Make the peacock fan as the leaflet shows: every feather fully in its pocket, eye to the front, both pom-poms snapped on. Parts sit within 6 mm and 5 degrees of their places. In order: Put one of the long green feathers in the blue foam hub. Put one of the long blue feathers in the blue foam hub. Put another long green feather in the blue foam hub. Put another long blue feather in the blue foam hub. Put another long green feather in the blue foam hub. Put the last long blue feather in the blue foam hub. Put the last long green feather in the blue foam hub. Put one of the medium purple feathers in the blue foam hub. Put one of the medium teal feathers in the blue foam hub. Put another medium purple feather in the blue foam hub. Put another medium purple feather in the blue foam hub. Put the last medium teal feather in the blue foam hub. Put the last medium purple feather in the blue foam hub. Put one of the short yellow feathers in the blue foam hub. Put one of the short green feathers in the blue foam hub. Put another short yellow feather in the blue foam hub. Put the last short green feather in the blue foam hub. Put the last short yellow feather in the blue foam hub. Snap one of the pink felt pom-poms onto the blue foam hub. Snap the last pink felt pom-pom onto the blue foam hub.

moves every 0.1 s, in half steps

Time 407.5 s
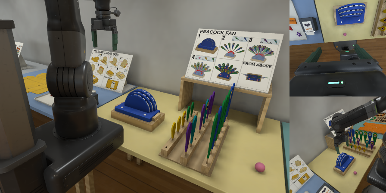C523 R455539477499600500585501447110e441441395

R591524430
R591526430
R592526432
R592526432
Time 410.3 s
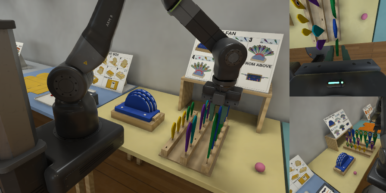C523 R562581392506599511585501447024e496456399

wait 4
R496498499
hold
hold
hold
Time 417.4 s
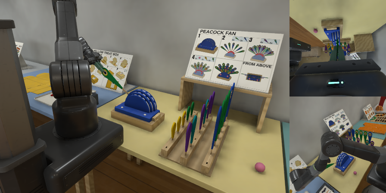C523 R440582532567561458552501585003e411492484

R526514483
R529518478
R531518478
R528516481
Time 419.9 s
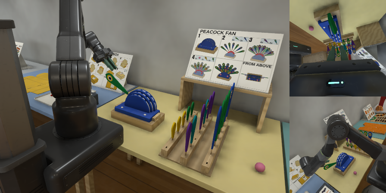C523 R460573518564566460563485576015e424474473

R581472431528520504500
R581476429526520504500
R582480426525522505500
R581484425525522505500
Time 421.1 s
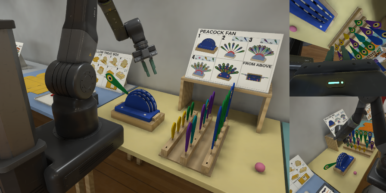C523 R512567470537590477592468522024e455447432

R571504417517524507500
R571504417515524508500
R570504415515524508500
R572504415515524508500
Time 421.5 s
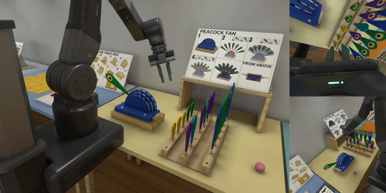C523 R528568452527595483596473500024e462446423

R573504417515524508500
R571504417513524509500
R571502417511524509500
R571502417512526511500
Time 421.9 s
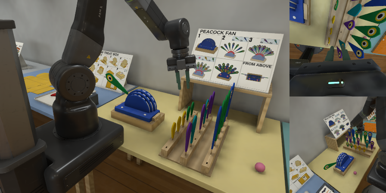C523 R544569434518598489596481480024e472447418

R571502419512528511500
R571502419512528511500
R570502422510526514500
R567504425510526514500
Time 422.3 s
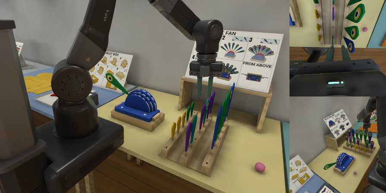C523 R560570416506600496591493459024e486451412

R558508436507522510500
R545514448504516507500
R528522468501510504500
R510534486
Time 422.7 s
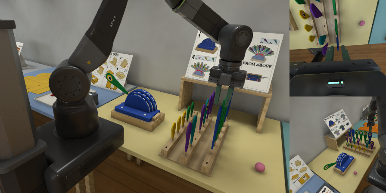C523 R570573405500600500585500448024e498457408

R501538497
R498534501
R497524499
hold
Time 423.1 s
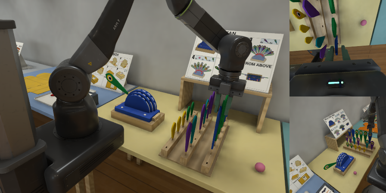C523 R571581405500600500585500447024e502460408

R498500501
hold
hold
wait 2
R494498502
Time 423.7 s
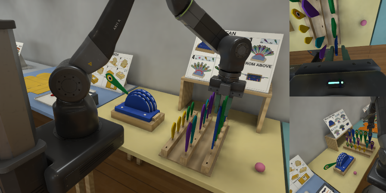C523 R571581405500600500585500447024e502460408

R492498502
hold
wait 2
R496500501
R494500502500500500476
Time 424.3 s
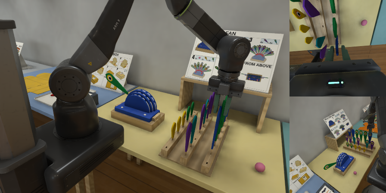C523 R570581405500600500585500447024e502460409

hold
hold
hold
hold
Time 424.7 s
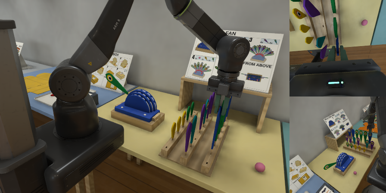C523 R570581405500600500585500447006e502460409

hold
R498494501
R498474501
R497452499
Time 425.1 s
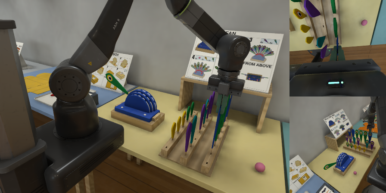C523 R570579405500600500585500447003e500459409

R496442499
R495444504
R486454521499494496500
R473462542495488491500
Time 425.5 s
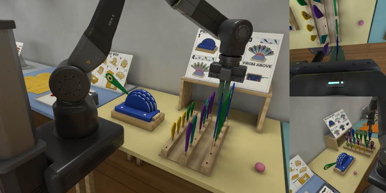C523 R569568407501600500586499449003e493454408

R457468564490482486500
R448472581486474483500
R442474589486470483500
R440476590485470484500
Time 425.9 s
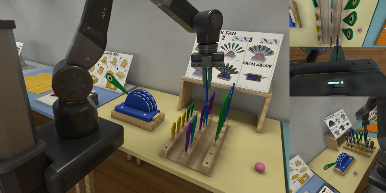C523 R558561423513599491593485466003e478448413

R438476590485470486500
R436476591484472488500
R435476589484472488500
R435476587484472488500
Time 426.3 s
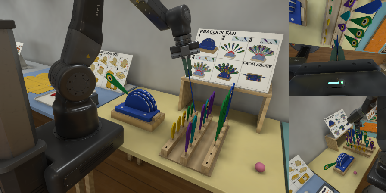C523 R545556443526595483595472489003e465445417

R432476584482474489500
R430474585480474489500
R427476583480474489500
R427476581481474491500
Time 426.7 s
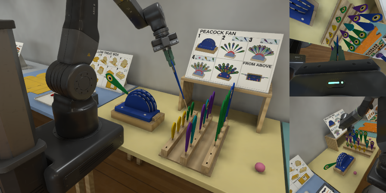C523 R529551461539589476592463513003e456445421

R424478578479474492500
R423480576477476493500
R421482575475478493500
R419484575475478495500
